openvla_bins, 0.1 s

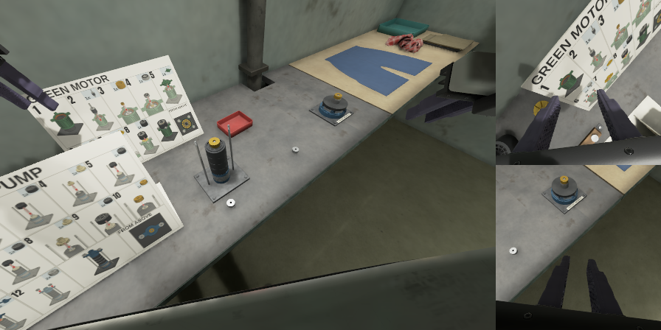R 386 -111 397, 14 6 99, 97 21 -15, 28. L -524 -153 444, -1 40 91, 100 6 -1, 60. Base. Camera 528, 0 -61 -79

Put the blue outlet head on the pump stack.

128 128 128 128 128 128 56 114 132 127 130 120 115 120 128 128 128
